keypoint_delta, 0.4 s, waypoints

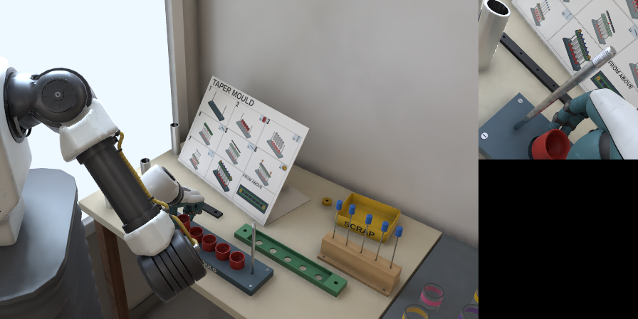R -136 891 1016, 0 100 0, 50 0 87, 31, tips 15 23 125, 24 69 126, 6 69 126, -10 42 56, -22 42 51. Base. Camera 1729, 1 56 83, 100 -1 0

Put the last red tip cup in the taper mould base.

R500511500508501513494501489t501512497i499494498m500495498r500499501l500500500 B500500500
